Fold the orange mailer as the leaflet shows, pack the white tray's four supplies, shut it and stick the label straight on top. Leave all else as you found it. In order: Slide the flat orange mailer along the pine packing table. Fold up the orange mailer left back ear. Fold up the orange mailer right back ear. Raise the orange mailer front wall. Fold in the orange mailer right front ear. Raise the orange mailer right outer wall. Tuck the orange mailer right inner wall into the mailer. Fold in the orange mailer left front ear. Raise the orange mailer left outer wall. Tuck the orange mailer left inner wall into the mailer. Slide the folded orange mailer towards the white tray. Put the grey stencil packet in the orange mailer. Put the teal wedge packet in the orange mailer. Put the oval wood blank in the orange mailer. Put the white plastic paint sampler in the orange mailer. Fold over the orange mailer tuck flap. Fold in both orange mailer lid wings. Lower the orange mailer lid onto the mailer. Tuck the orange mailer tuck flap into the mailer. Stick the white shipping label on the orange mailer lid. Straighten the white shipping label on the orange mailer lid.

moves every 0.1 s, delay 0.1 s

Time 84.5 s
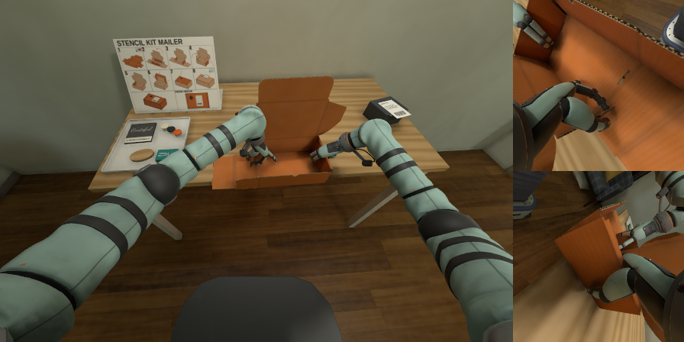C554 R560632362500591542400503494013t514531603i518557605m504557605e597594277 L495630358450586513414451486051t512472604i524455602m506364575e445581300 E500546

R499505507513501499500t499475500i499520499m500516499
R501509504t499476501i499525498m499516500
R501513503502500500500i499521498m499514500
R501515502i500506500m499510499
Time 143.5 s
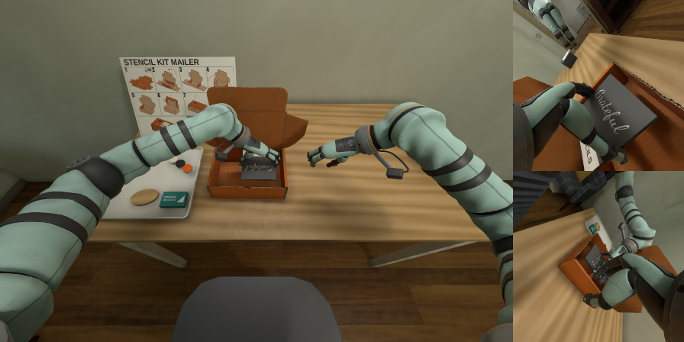C554 R544596327494596526401492507030t513518604i518561605m503561605e617579267 L502622341501600504400501501081t513520598i518401598m503401599e420579298 E500546

L498535500
L499521500
L499509499
hold
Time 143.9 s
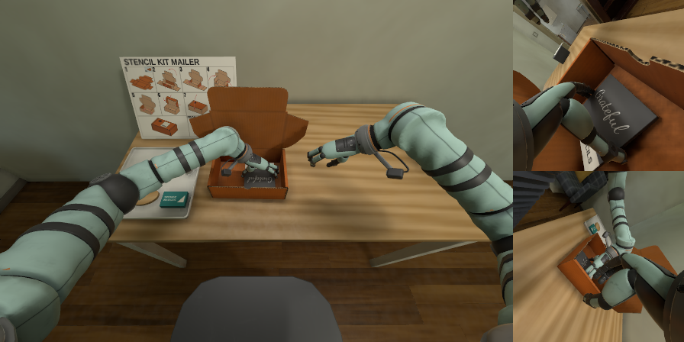C554 R544596327494596526401492507030t513518604i518561605m503561605e617579267 L502636341501600505400501501081t513520598i518401598m503401599e423585295 E500546

hold
hold
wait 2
L498499499m500504501
hold
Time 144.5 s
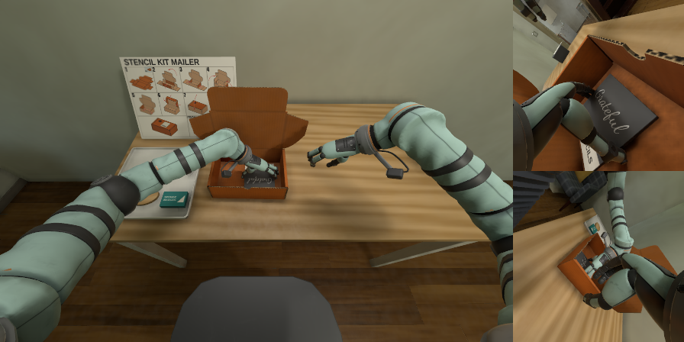C554 R544596327494596526401492507030t513518604i518561605m503561605e617580267 L502636342501600505400501501081t513520598i518401598m503401599e422585295 E500546

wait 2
Lt500497502i500504502m500502501
Lt500499500i500500501m500500501
Lt500501499i500499499m500499499
Lt499501499i500499499m500498499
Lt500503498i500498498m500498498
Lt499503498i500497498m500497498
